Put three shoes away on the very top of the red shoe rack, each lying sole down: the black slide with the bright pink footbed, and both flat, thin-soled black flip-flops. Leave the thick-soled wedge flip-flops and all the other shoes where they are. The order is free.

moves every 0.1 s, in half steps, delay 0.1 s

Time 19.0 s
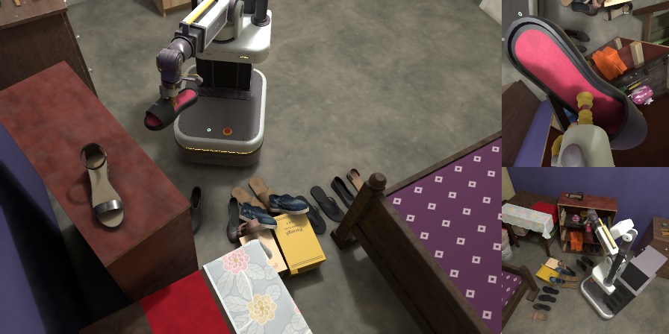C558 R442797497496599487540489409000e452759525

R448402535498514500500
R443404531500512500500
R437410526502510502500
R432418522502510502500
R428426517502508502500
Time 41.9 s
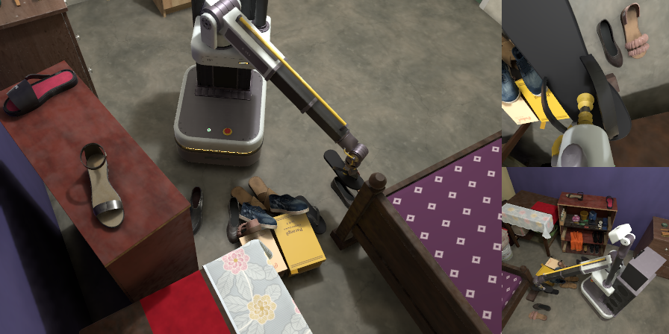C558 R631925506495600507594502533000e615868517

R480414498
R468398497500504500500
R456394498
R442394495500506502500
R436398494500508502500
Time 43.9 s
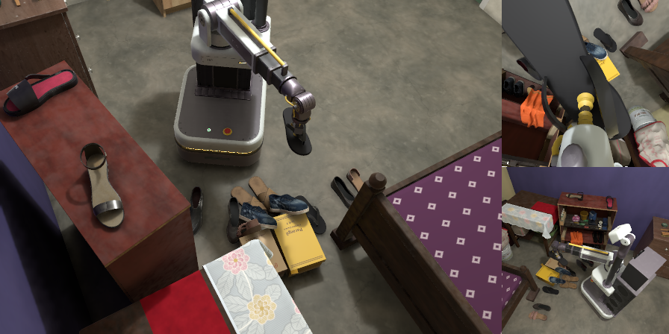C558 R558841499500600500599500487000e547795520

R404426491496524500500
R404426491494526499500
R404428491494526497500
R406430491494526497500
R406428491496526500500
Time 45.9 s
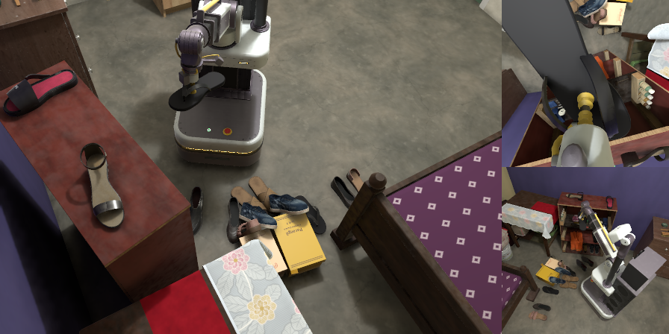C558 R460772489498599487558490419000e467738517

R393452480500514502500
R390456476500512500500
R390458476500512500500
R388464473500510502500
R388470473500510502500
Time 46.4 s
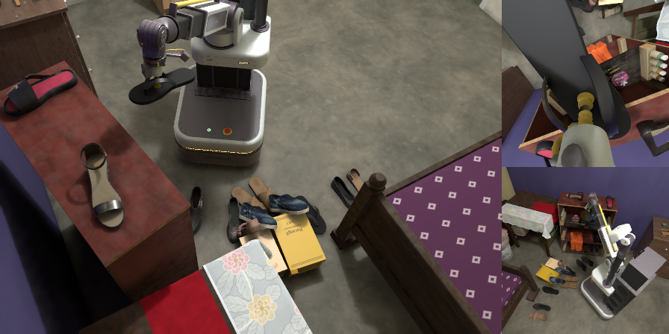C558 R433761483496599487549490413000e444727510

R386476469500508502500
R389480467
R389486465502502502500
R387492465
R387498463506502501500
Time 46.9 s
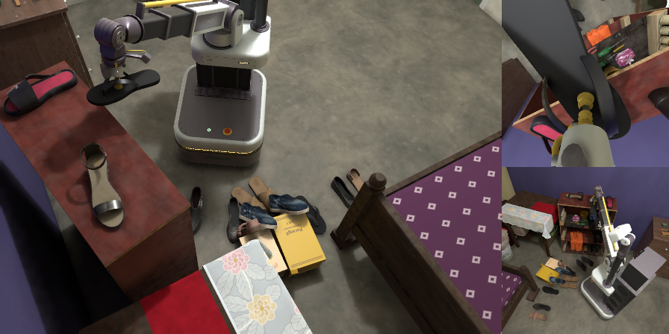C558 R404756475494599487545491411000e420721502

R385500461508500497500
R387502459513500495500
R389504462513500495500
R391504464511500495500
R395510464509500493500
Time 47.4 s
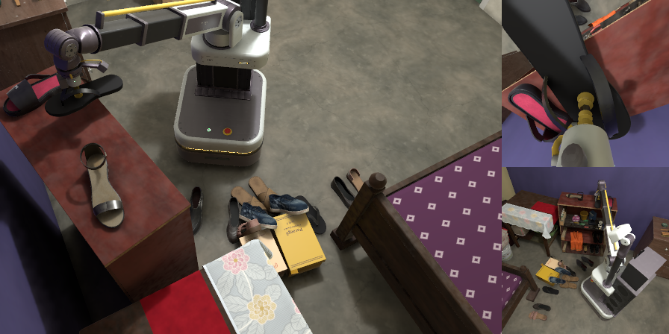C558 R376757466497600496544498410000e393719488

R406518469507500495500
R420532472
R449544483502500500500
R473554489
R488556497
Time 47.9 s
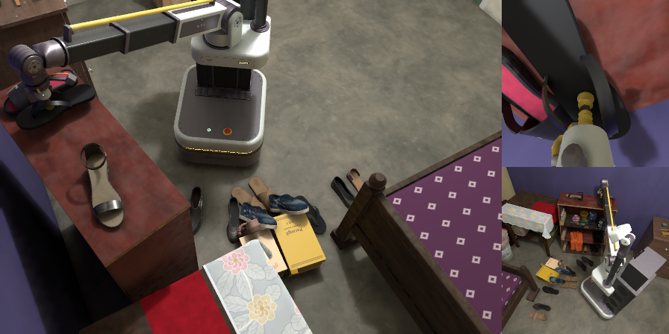C558 R357764459500600500544500410000e371724478

R496548500
R500536500
R502524500
R500514500
hold
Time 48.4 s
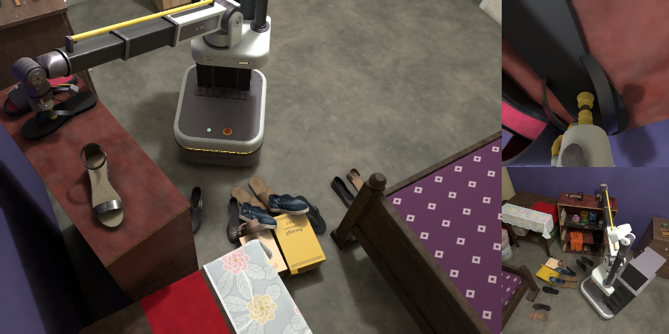C558 R356773459500600500544500410000e370734477

hold
hold
hold
R500502500500500500530
R500498500
R500484500
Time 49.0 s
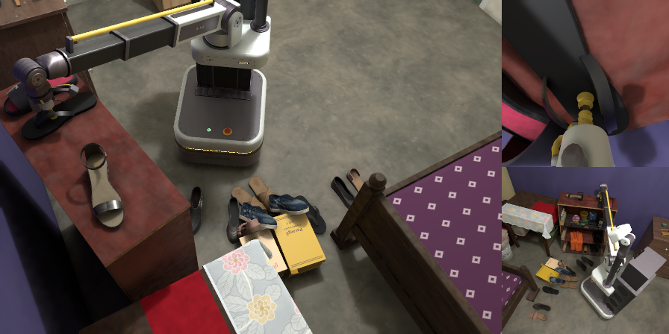C558 R356774459500600500544500410000e370734477

R502464500
R508444501
R518434504
R543440510
R571454517498500502500
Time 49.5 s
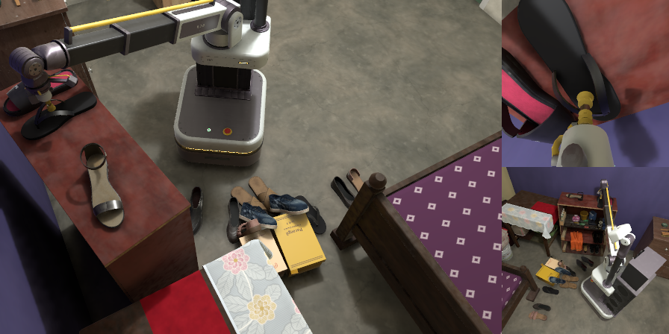C558 R358763459500600500544500410040e371725477

R598470523496500502500
R610484526496500502500
R614494527496500504500
R616500527494500503500
R616504527494500501500
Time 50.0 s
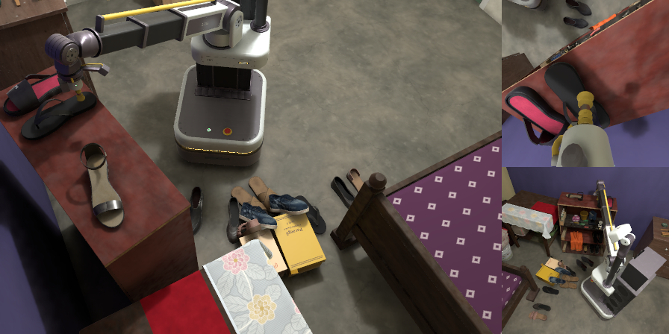C558 R383757465497600497544498410040e393720485

R616510525494500501500
R614516523
R614520523
R612524523500496498500
R613528521500494498500
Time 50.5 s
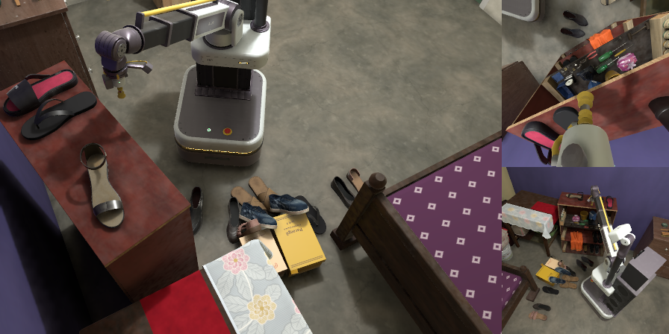C558 R412761471496600493545496411040e421724494

R611534520500492498500
R611538518500490498500
R609542518500488498500
R609544518500486498500
R607548518500484500500
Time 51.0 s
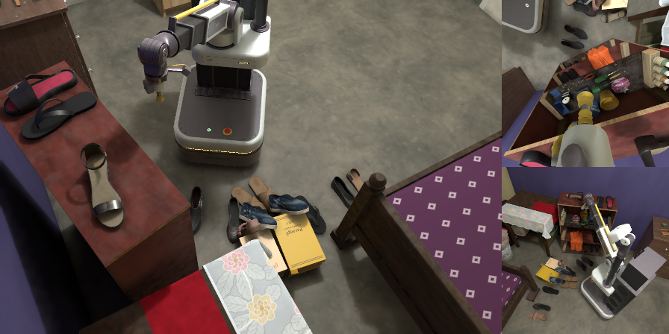C558 R440770476498600493552495415040e445732500

R603550516498482500500
R603552514500482500500
R603554514500480498500
R601556513500478498500
R601560515500476498500
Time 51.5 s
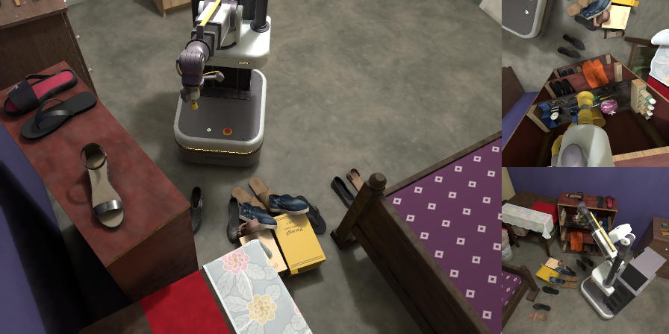C558 R467783480499600493565495424040e467744505

R599562513500476500500
R599564513500474500500
R595564511500474500500
R595566511502474500500
R595566511502472500500
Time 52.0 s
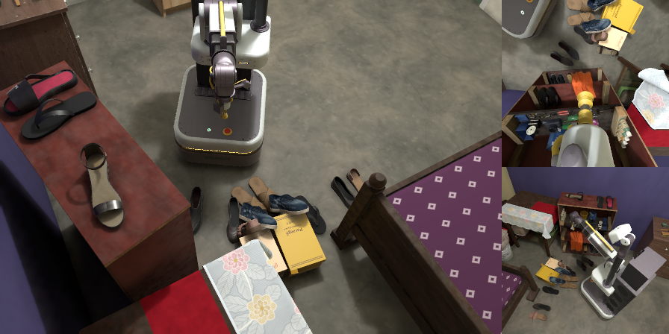C558 R492799483500600493580496440040e488758510

R597566513502472500500
R597566513500472498500
R597566511500472498500
R595566511502472500500
R595566511502472500500
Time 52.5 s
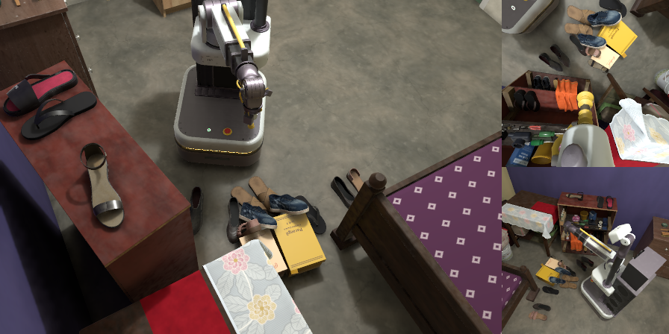C558 R516816486501600494592497461040e508772512

R595566511502472500500
R597566513502470500500
R597566511502472500500
R597566511502472500500
R595566511502474500500
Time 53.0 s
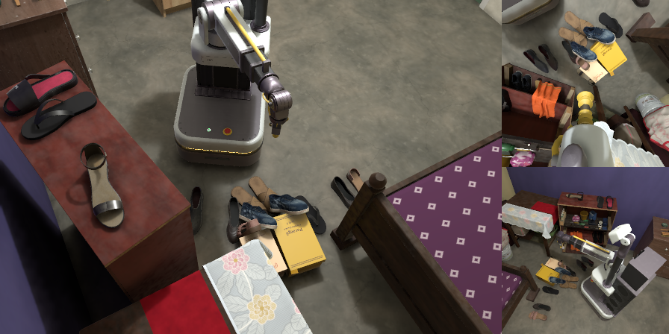C558 R541833489501600497599498485040e528786513

R595566513502474500500
R595566513502476500500
R597568511502476500500
R595570511500478500500
R593570511500478500500
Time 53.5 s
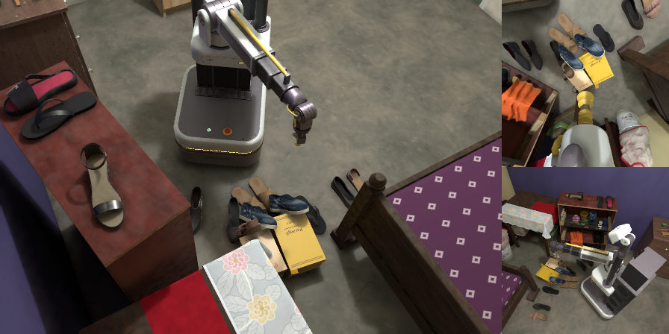C558 R565850492501600498600499507040e549800514

R589574510502480500500
R587578510502482500500
R583582510502484500500
R579584509502484500500
R573590509502488500500
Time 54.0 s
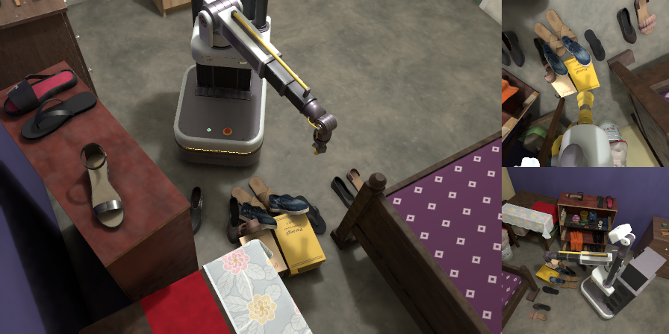C558 R587869494500600499597500523040e569816514

R568596508500490500500
R560600508500492500500
R548602504500494500500
R534594505500496500500
R522582502
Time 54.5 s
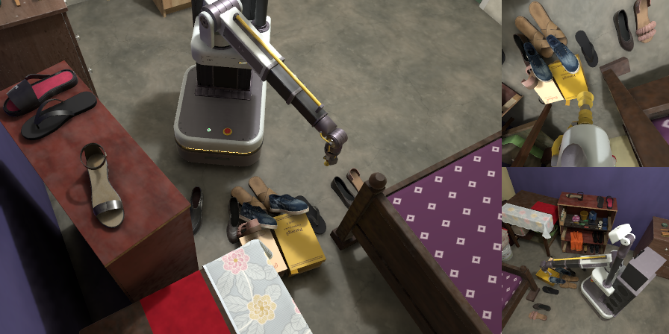C558 R602894496500600500595500530040e585837514

R512564501
R504548500
R500524500
hold
R500500500
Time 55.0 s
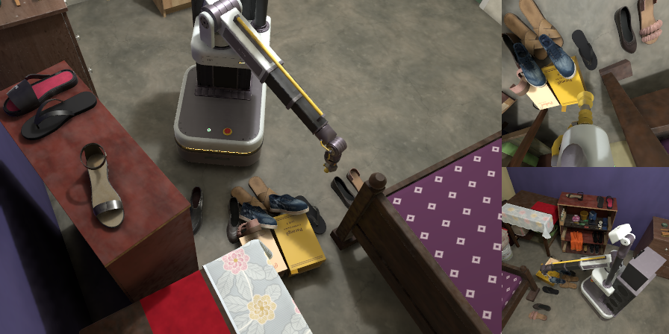C558 R604907496500600500595500531040e588851514

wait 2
R500500500
R500506500
R500514500e500514500
R500522500e500522500
R500528500e500530500
R500536500e500536500
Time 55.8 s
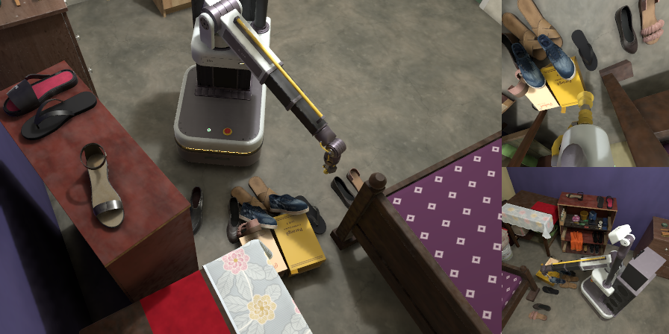C558 R604910496500600500595500531040e588853513

R500542500e500542500
R500550500e500548498
R500554500e500554500
R500550500e500550500
R500548500e500548500
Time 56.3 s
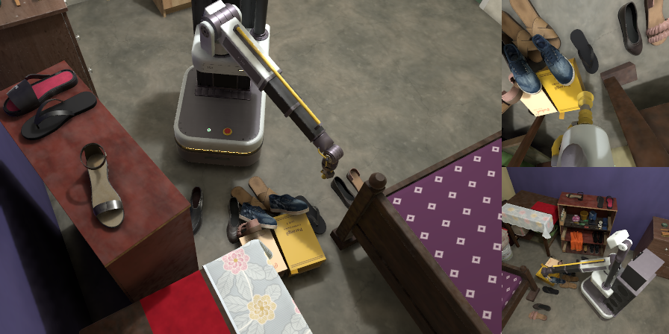C558 R604922496500600500595500531040e588865513

R500544500e500544500
R500540500e500542500
R500544500e498544498
R500546500e498548500
R500548500e500548500
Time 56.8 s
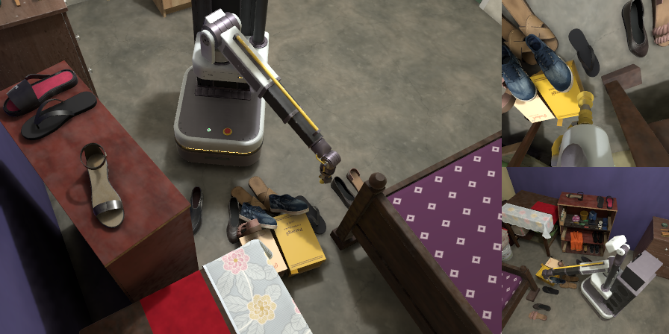C558 R604934496500600500595500531040e588876513

R500548500e500548500
R500542500e500542500
R500534500e500536500
R500540500e498542500
R500544500e498546500
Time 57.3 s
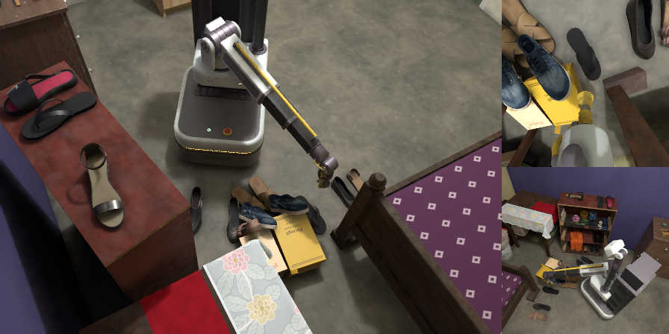C558 R604945496500600500595500531040e588887513

R500546500e500546500
R500544500e500544500
R500536500e500538500
R500538500e498540500
R500542500e498544500
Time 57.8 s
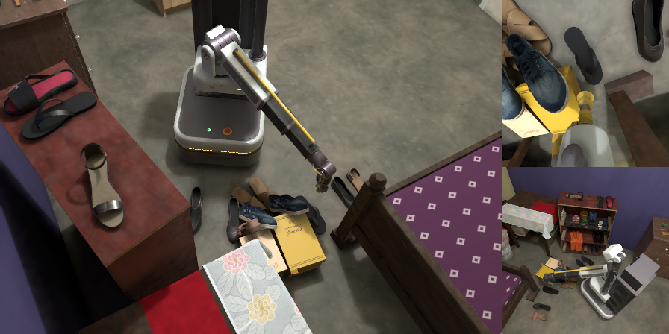C558 R604955496500600500595500531040e588898513

R500544500e500544500
R500542500e500542500
R500538500e500538500
R500534500e498536500
R500534500e498536500
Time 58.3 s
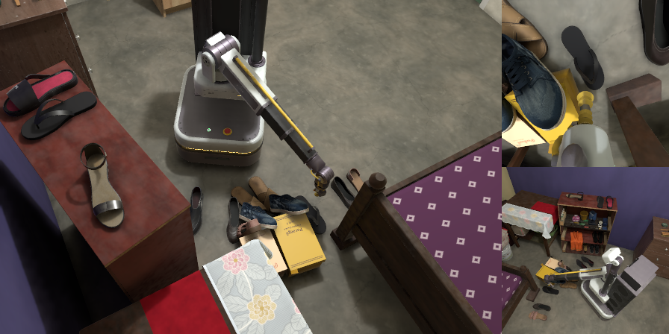C558 R604966496500600500595500531040e588908513

R500536500e498538500
R500538500e500540500
R500544500e500544500
R500542500e500542500
R500534500e500536500
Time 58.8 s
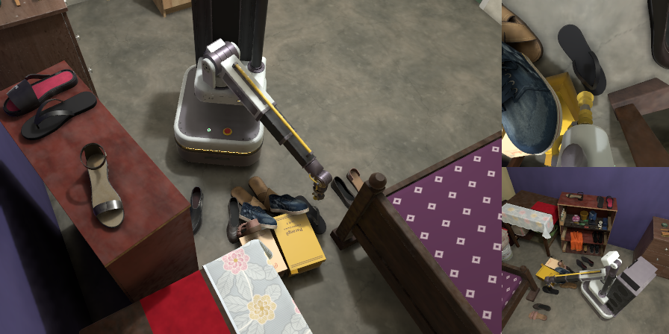C558 R604976496500600500595500531040e588918513

R500538500e498540500
R500542502e498544500
R500546500e500546500
R500544500e498546500
R500542500e500544500
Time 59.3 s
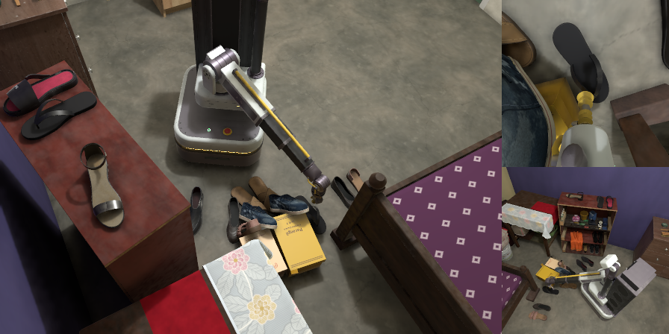C558 R604986497500600500595500531040e588928514

R500540500e500542500
R500536500e500538500
R500528500e498530500
R500520500e498522500
R500514500e498514498
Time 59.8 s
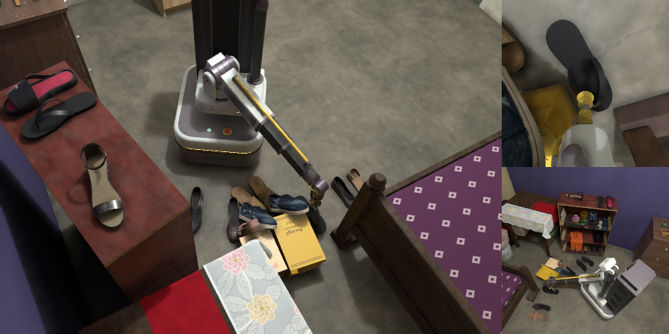C558 R604995497500600500595500531040e588938514

hold
hold
hold
R500504500
R500516500
R500530500
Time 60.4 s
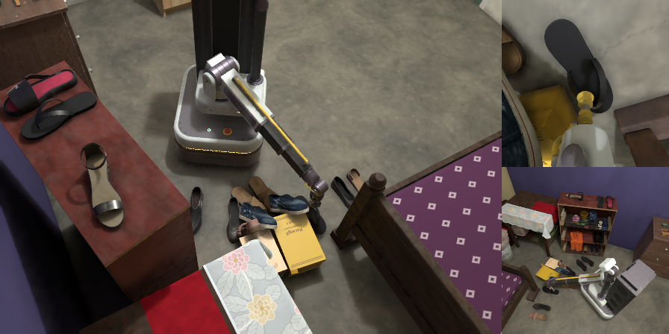C558 R604996496500600500595500531040e588940513

R500550500
R500562500
R500566502
R500558500
R500552500
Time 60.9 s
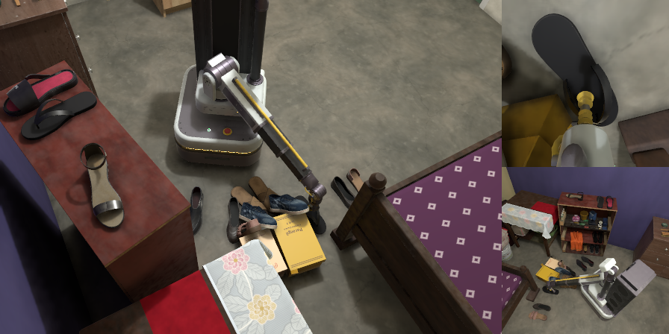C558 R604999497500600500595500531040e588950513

R500542500500500500460
R500532500
R500520500
R500512500
hold
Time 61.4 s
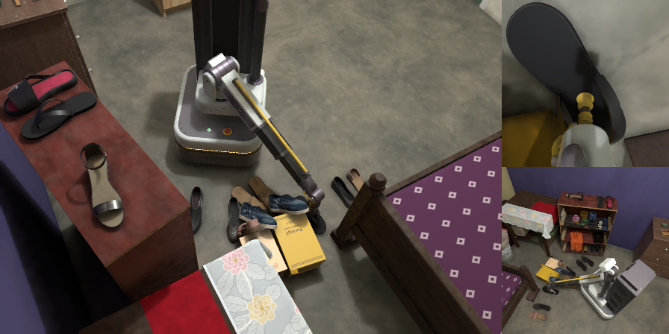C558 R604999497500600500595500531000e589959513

hold
hold
hold
hold
R500500500
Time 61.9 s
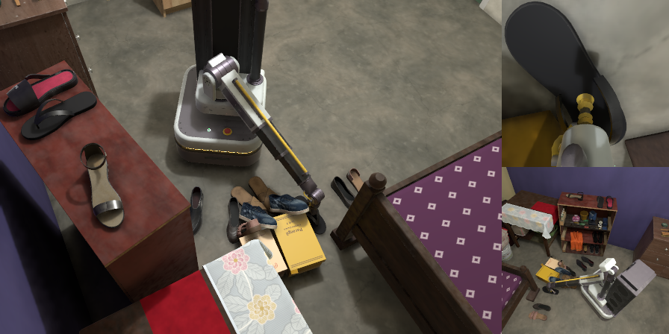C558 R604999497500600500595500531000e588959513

R500496500
R500488500e498488498
R500476500e498478500
R500468500e498470500
R500462500e498464500
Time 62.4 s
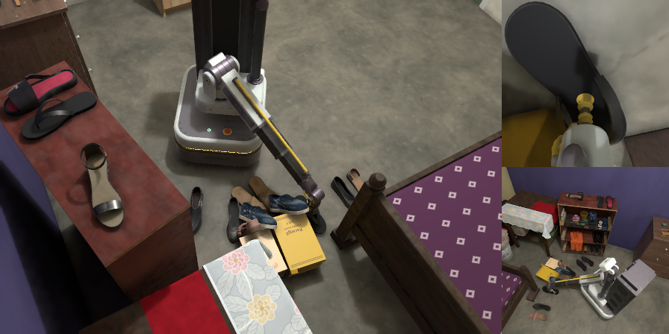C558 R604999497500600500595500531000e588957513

R500456500e500456500
R500448500e500448500
R500442500e498444500
R500436500e498438500
R500438500e498440500
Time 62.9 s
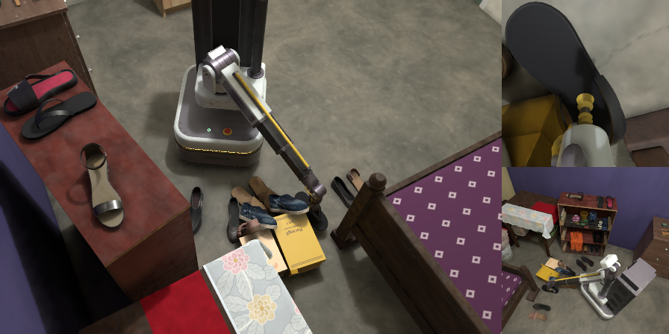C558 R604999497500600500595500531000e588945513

R500446500e500446500
R500452500e500452500
R500450500e500450500
R500448500e500448500
R500448500e500448500
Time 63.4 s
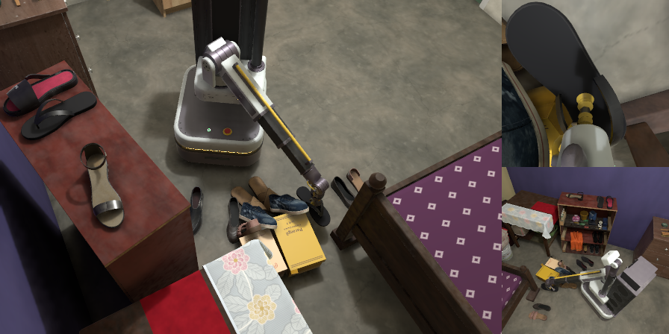C558 R604990497500600500595500531000e588932513

R500450500e500450500
R500450500e500450500
R500450500e500450500
R500452500e500452500
R500452500e500452500
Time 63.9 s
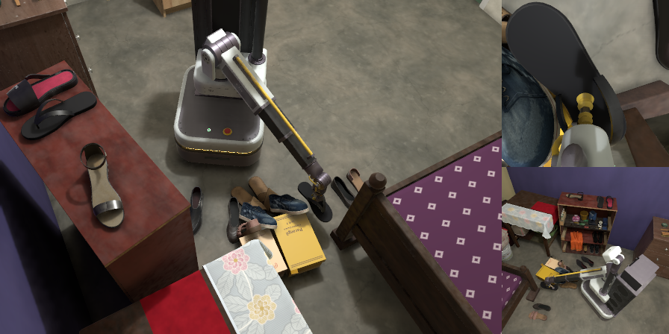C558 R604978497500600500595500531000e588919513

R500452500e500452500
R500448500e500448500
R500450500e500450500
R500450500e500450500
R500450500e500450500
